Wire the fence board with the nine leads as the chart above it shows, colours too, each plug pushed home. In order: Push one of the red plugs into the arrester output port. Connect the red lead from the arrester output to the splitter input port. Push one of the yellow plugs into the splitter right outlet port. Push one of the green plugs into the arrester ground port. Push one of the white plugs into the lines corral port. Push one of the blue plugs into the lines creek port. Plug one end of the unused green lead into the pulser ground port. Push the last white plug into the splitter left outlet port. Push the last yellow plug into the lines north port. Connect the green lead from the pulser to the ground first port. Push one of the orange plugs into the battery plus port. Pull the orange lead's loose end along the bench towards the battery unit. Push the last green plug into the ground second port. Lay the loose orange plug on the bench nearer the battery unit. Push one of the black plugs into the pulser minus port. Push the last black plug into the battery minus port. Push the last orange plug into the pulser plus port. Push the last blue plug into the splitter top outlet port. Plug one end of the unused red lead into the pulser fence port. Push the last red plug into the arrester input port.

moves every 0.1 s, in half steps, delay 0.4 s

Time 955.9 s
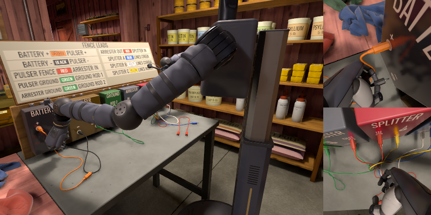C518 R496569522496548413487587548016t517525606i517569608m507543574r490541566l478539559e575508583 L384602435499578562557449565002t516466606i518443609m507455562r490457555l478458550e472549384

L490502510504500503500
L488500510502500502500
L490500510
L492500509
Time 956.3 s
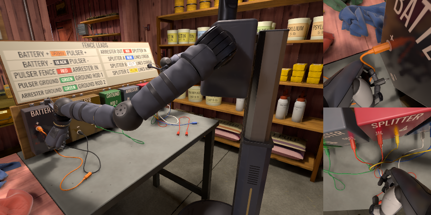C518 R496569522496548413487587548016t517525606i517569608m507543574r490541566l478539559e574508583 L384602435497577563558450564002t517466606i518443609m507455561r490457555l478458550e473550384

hold
Lt503487494i503514492m500500501l500501501
Lt503485492i503515490
Lt503483491i504517489
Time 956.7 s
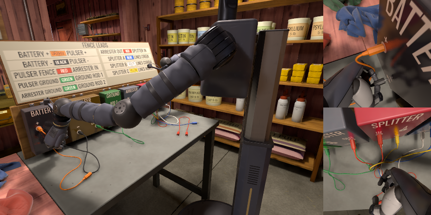C518 R496569522496548413487587548016t517525606i517569608m507543574r490541566l478539559e574508583 L382602437496577564558450564002t516466606i518443609m507455561r490457555l478458550e472549386

L497498504t504480488i505520486
L495498505502496500500t504478487i504521485
L494498507502492500500i505521485
L494498511498486500500
